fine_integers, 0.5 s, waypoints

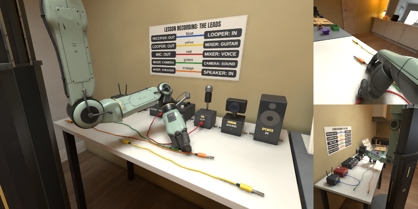R 466 7 6, 40 -13 -91, -29 -96 0, 21, tips 22 29 128, 23 84 130, 8 52 89, -14 48 80. Base. Camera 217 -553 375, 19 94 -30, 98 -20 -1
46585,670,641,29721,-4336,6564,2071,2227,2851,12849,2262,8435,13018,801,5230,8937,-1364,4810,7964,0,0,0

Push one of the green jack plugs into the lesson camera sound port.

43649,-1365,-345,29774,-4362,6586,2072,2239,2820,12874,2279,8446,13052,802,5231,8948,-1365,4840,7926,-1,0,1
